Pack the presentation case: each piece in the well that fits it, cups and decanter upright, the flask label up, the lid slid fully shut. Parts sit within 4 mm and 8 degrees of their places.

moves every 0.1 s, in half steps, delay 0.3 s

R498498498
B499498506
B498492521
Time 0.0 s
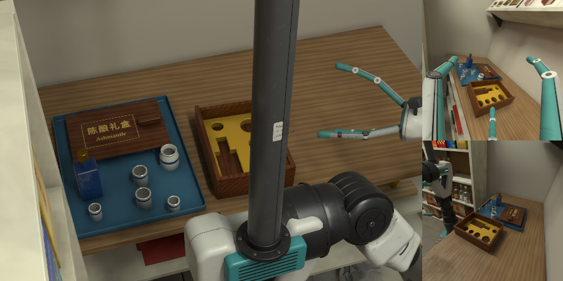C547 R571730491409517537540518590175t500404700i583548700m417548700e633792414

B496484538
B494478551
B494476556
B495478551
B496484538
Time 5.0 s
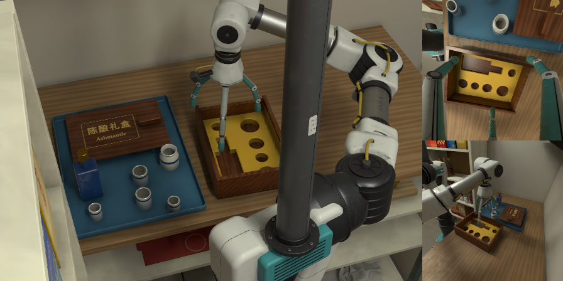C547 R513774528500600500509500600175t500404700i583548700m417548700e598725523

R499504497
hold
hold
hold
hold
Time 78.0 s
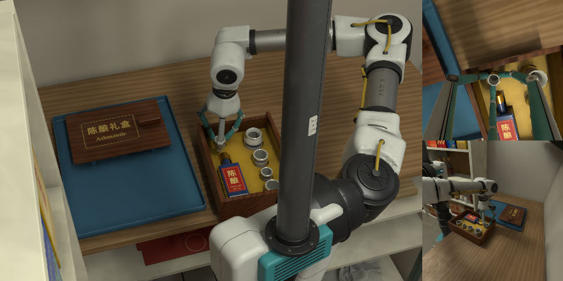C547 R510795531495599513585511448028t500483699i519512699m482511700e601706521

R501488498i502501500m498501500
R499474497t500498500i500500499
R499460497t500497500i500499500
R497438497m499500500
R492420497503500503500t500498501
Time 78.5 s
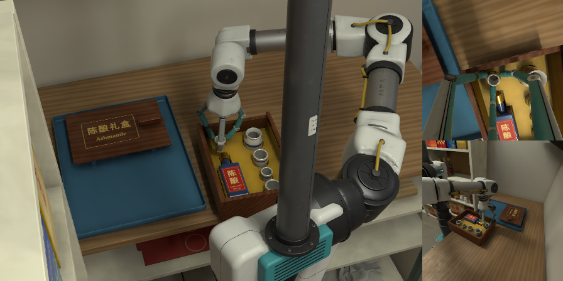C547 R510794531495599513585511448034t500479699i522513699m479513700e601705520

R476420502511502512500
R460430507520504522500e514474490
R447454512526508528500e509480492
R439470513529508533500
R434482514529508533500
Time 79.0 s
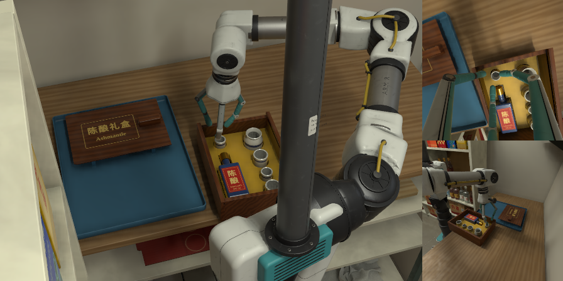C547 R508780532491598517584517448037t500475700i522513699m478513700e603700519

R431486517527506532500
R416486524518508527500
R401488530506510519500
R402492535490510505500
R411498531475508492500
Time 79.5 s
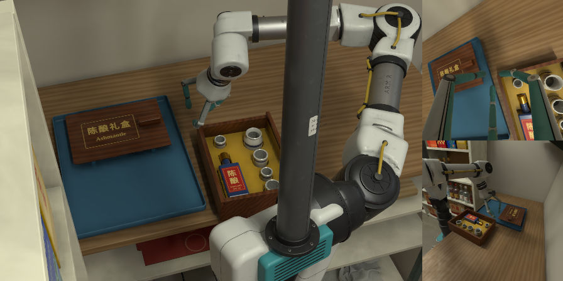C547 R492773538470588538573547450037t500475700i522513699m478513700e600698519

R427498528465506484500
R435500525462504481500
R437500525462502481500e395514505
R437502523462502481500
R440504522464504482500
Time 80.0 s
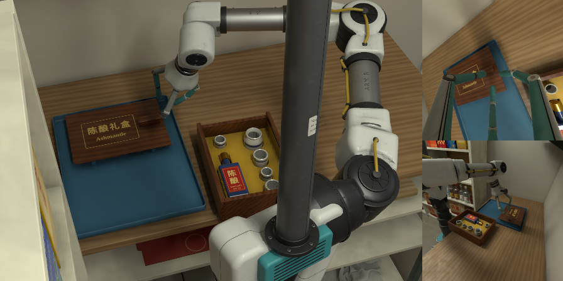C547 R473773545474593528570538439037t500475700i522513699m478513700e578700523

R447508518470504483500
R464516513479502489500
R479522506
R494522500496500499500
R498514499
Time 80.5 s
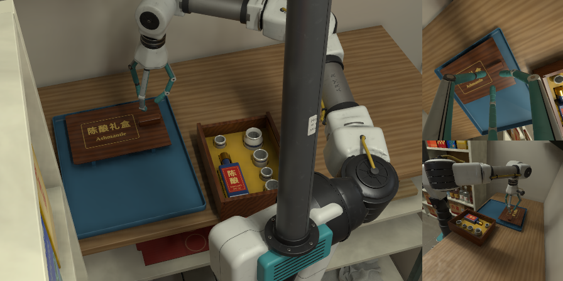C547 R461775549489599501572509431037t500475700i522513699m478513700e553704522

hold
R499502497
hold
hold
hold
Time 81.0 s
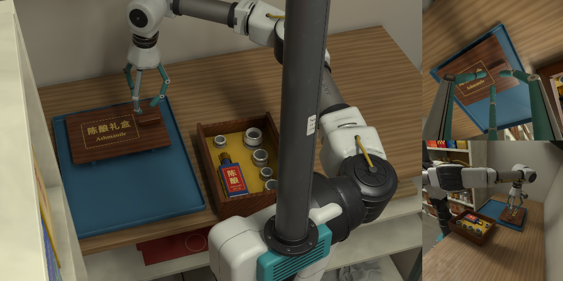C547 R460779549490599497572505431037t500475700i522513699m478513700e551706522

Ri506503500
Ri509505502
Ri509505502
Ri509505501
Ri507504500
Ri507504500
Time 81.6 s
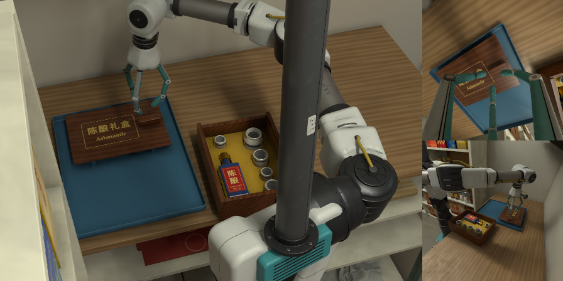C547 R460779549490599497572505431042t500475700i529516701m478513700e552706522

Ri507504500
Ri506504500
Ri506504499
Ri506503499
Ri506503499
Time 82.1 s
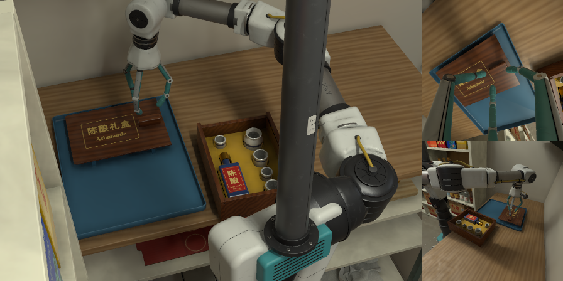C547 R460779549490599497572505431051t500475700i540523701m478513700e552706522

Ri506503499
hold
hold
R499508496
R499522496498500499500
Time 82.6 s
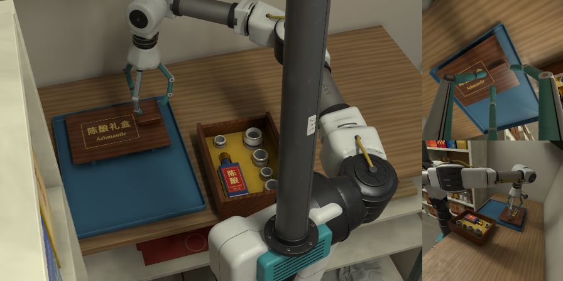C547 R460779549490599497572505431058t500475700i549528700m478513700e552706522

R499538496
R499546497
R499544497
R501540496
R501532498
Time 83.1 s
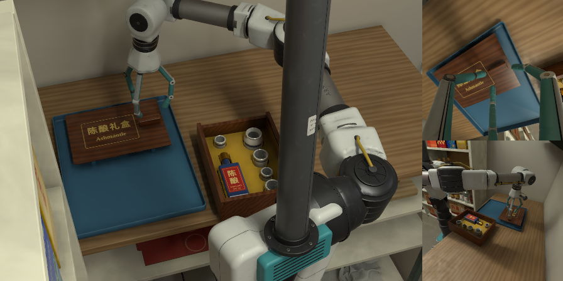C547 R459784549490599496572504431059t500475700i550529700m478513700e551710522

R501526498
R499516497
hold
hold
hold
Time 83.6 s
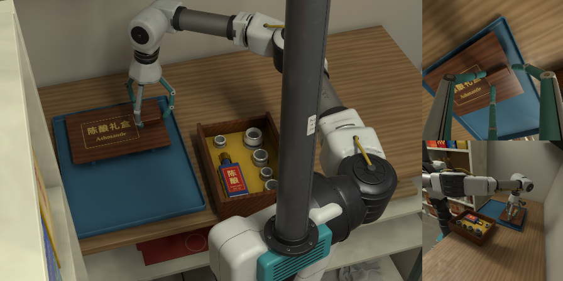C547 R460792549490599496572504431059t500475700i550529700m478513700e551713523

Rt500503500i498499500m503498500
R501500498t500506500i493496500m507496500
Rt500506500i490494500m504497500
Rt500506500i490494500m505497500
Rt500500499i490494500m504498500
Rt500508497i492496499m510494496
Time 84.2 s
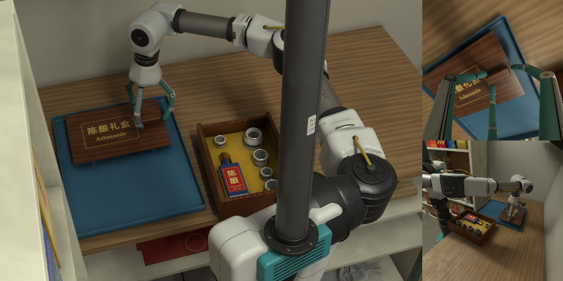C547 R459793549490599496572505431049t500480700i546526700m483510700e551714523

Rt500515494i486492497m518489492
R499494496t500517494i487493497m519487491
R499480496i487492498
R499462496t500515496m517485492
R499434497
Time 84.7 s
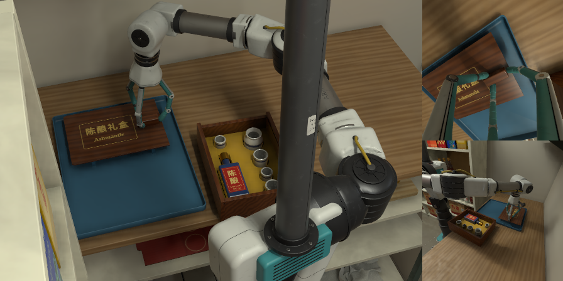C547 R460793549490599496572504431038t500483698i537522699m486510699e551714523

R504414501500498500500m517484492
R517402512502488501500t500516495i485492498m518483491
R532408523501476498500t500518494i482491497m520481490
R547434537501464498500t500520493i479489496m523480488
R555466544501458498500t500521492i479488496m524479487
